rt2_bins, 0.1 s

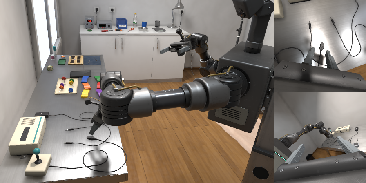R 443 -72 360, 9 99 -7, 96 -11 -25, 110. L 568 392 65, 42 12 -90, 29 -96 0, 36. Camera -88 1066 708, 49 -76 -43, -83 -56 5

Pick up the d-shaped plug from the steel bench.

0 128 128 128 128 128 128 0 132 128 120 127 133 128 172
